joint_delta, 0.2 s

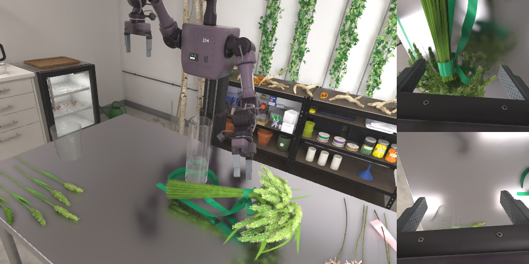R joints 149 10 -132 83 -74 60 150, 503 -94 449, 0 0 -100, 0 100 0, 110. L joints 17 22 15 83 -10 -66 85, 629 514 129, 55 36 -75, -83 12 -55, 110. Torso joints 870. Camera 1364 739 658, -78 -45 -45, -53 85 8

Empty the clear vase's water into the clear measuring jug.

L427499531565444568487500
